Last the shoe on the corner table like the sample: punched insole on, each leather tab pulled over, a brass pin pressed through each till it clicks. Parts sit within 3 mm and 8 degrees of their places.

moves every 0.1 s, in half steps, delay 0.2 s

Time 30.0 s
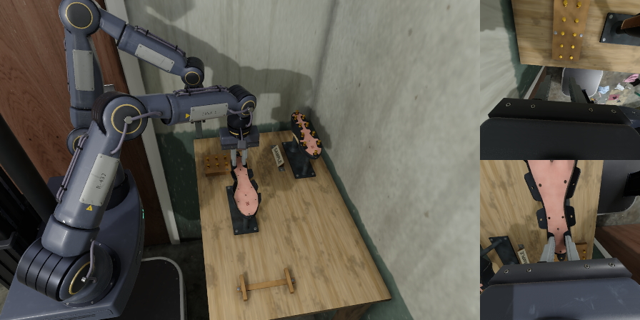C545 R500676427500600499401500484020e437598384 L465676464500600500516500401035e399576460

R499524497
R498524496
R498524496
R498520496500500500540
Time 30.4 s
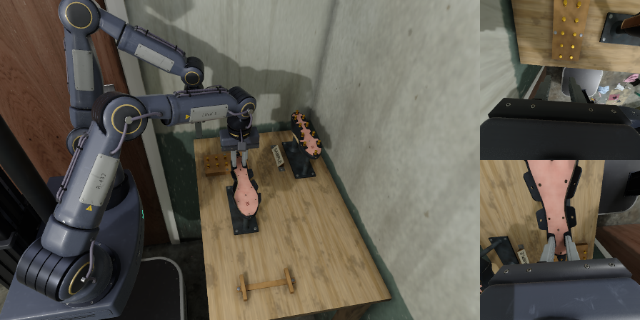C545 R500677427500600500401500484020e437598385 L465676464500600500516500401035e399576460

R498514496500500500540
R498504496500500500540
R498490496500500500540
R497480493500500500540
R499472487500500500537
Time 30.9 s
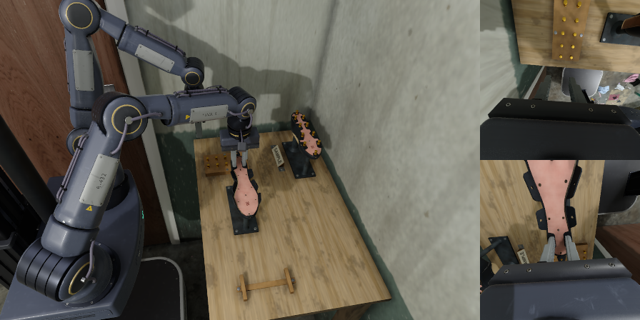C545 R500677427500600500401500484025e437598384 L465676465500600500516500401035e399576460

R502478479
R506490470
R508498464e494490491
R507500461e494490491
